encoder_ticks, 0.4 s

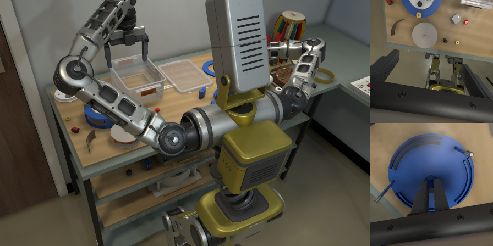R joints 114 56 -124 109 -82 73 -32, 420 -272 859, 0 0 -100, 98 -18 0, 10. L joints 142 47 -104 95 127 -111 51, 369 231 1159, 0 0 -100, 1 -100 0, 110. Torso joints 332. Base. Camera -514 495 1705, 65 -37 -66, -44 -89 7
3346,2690,637,3285,1118,2881,1681,10,3660,2578,861,3127,3498,787,2629,110,332,0,0,2048

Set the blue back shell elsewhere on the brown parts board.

3375,2695,656,3288,1143,2920,1677,0,3660,2579,861,3127,3498,787,2629,110,332,0,0,2048
